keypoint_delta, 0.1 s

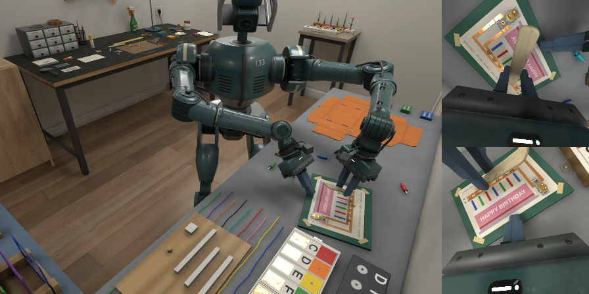R 295 612 656, 48 73 -49, -71 1 -70, 0. L 377 569 622, -13 99 -2, -34 -3 94, 23. Base. Camera 635, 2 57 82, 100 -3 0

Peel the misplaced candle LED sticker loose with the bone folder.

R501506499498502502498502502 L502500496504501481493501527 B500500500
